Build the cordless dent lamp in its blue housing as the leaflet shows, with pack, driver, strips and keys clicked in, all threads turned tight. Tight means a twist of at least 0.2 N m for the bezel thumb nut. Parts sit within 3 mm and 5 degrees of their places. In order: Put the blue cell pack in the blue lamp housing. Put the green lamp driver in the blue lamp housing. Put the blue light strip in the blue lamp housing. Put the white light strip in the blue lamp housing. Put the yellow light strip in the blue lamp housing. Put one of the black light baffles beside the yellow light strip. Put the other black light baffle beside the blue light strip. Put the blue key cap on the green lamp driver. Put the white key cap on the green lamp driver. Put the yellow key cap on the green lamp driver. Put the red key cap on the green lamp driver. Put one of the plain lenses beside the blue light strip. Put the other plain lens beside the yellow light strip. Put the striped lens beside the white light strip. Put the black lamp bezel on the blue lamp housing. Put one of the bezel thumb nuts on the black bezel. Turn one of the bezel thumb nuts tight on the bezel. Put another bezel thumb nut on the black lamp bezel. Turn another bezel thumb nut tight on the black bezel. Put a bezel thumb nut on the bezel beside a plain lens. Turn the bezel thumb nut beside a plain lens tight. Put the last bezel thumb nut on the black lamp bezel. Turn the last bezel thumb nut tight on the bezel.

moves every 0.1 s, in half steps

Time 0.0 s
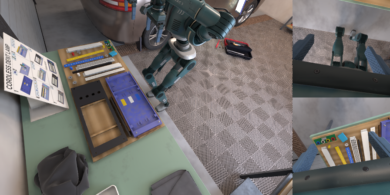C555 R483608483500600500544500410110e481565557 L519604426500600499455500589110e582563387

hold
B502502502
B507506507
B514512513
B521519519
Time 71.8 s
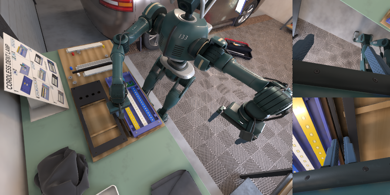C555 R482677338500600500414500449013e477614412 L590619298500600499430500571110e646598334

R500512500
R500510500
R501506498
R501504498
hold
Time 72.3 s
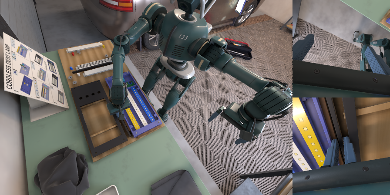C555 R482679337500600500414500449013e478615412 L590619298500600499430500571110e646598334

hold
R500500500500500500487
hold
hold
hold
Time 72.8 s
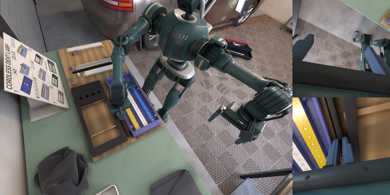C555 R482680337500600500414500449007e478615412 L590619298500600499430500571110e646598334

hold
hold
R500482500
R502462501
R504444505
R512436512
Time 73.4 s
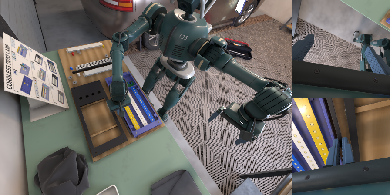C555 R482673338500600500414500449007e476611413 L590619298500600499430500571110e646598334

R533450530
R558474550
R567498560501502498500
R562512555
R542528535503502499500
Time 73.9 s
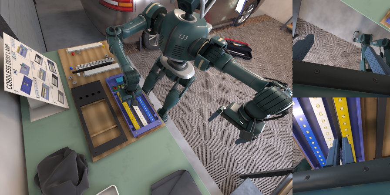C555 R497667351500600499413500450007e467608419 L590619298500600499430500571110e646598334

R517536515
R503528502
R500514500
hold
hold
hold
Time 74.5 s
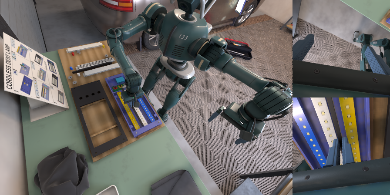C555 R498672351500600500413500451007e467611420 L590619298500600499430500571110e646598334

R500500500498500496500
R501504498496500491500
R501508498499500490500
R500510500502500489500
R499508502505500489500
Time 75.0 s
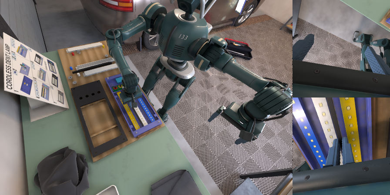C555 R498673351507600500413506450007e466613421 L590619298500600499430500571110e646598334

R498506503506500490500
R499506502510500492500
R502510501511500493500
R500514500509500494500
R501514498506500494500
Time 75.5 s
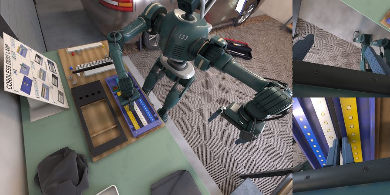C555 R498676351516598508414518452007e468616419 L590619298500600499430500571110e646598334

R499510497505500496500
R498506499
R497502498
R497502498499500502500
R497502498497500505500
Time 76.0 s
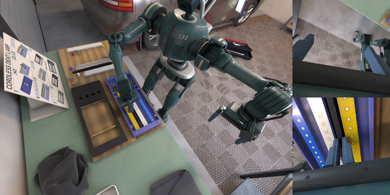C555 R497678351516598509414519452007e470617418 L590619298500600499430500571110e646598334

R498500499494500510500
R500500500490500517500
R502502501487500520500
R501504503490500517500
R502504501494500510500
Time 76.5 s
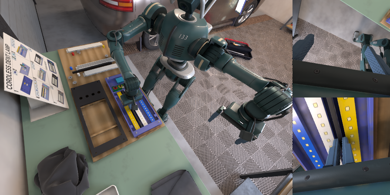C555 R498678351502600500413502451007e468614420 L590619298500600499430500571110e646598334

hold
R500502500499500502500
hold
hold
R500502500500500500511
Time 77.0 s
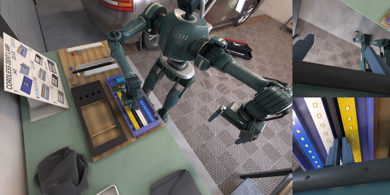C555 R498678351500600500413500451008e468614420 L590619298500600499430500571110e646598334

hold
hold
hold
hold
hold
R502484501
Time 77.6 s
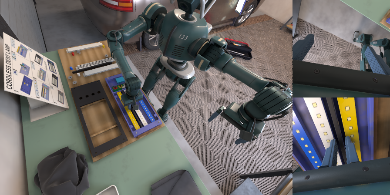C555 R498678351500600500413500451018e468614420 L590619298500600499430500571110e646598334

R502466501
R497448501
R494440506500504500500
R481448523500512500500
R465466542500522500500
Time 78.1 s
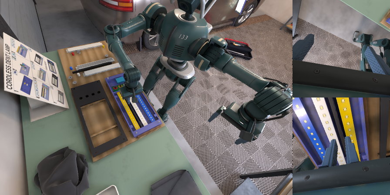C555 R495665355500600499410499456018e465608422 L590619298500600499430500571110e646598334

R450482558501530498500
R444494569501534498500
R441500574500536500500
R439502575502538501500
R439502573503538499500
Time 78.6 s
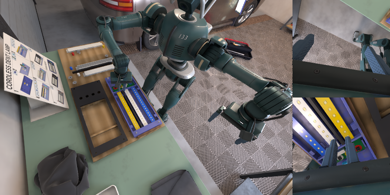C555 R480664374500600499401500488018e451607441 L590619298500600499430500571110e646598334

R439502573501538498497
R441500574500538500497
R441500574502536501500
R439500573503536499500
R439500573501536498500
